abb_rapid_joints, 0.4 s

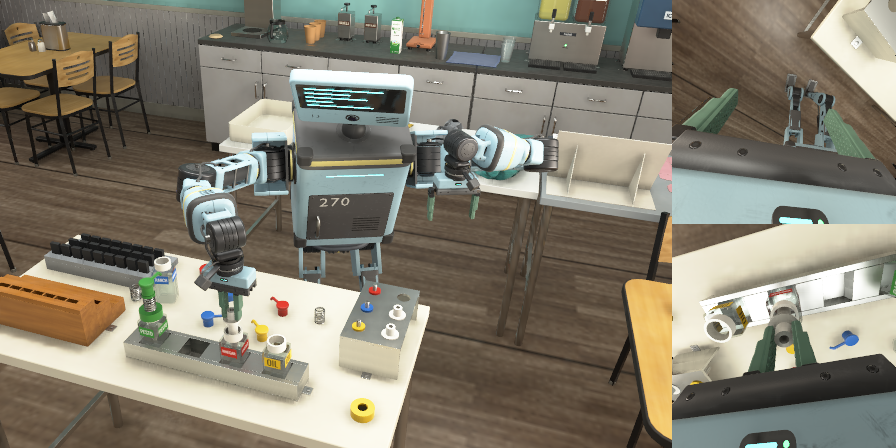R joints 130 39 -102 62 101 -93 46, 624 -356 186, 0 0 -100, -41 -91 0, 21. L joints 138 62 -82 134 -62 102 -104, 323 249 252, 0 0 -100, -1 -100 0, 110. Torso joints 424. Base. Camera 1756 -285 1049, -86 13 -49, 13 99 3
T_ROB_R: MoveAbsJ [129.7,39.4,-102.5,61.8,101.3,-92.7,45.9], vmax, fine, tool0;
T_ROB_R: g_MoveTo 20.9;
T_ROB_L: MoveAbsJ [137.7,61.9,-82.0,134.1,-61.9,102.0,-104.4], vmax, fine, tool0;
T_ROB_L: g_MoveTo 110.0;
Set_torso [424.0];
Set_base [0.0,0.0,0.0];

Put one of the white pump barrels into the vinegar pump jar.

T_ROB_R: MoveAbsJ [127.3,40.0,-102.3,63.1,100.3,-90.4,46.6], vmax, fine, tool0;
T_ROB_R: g_MoveTo 14.5;
Set_base [-0.1,0.2,0.0];
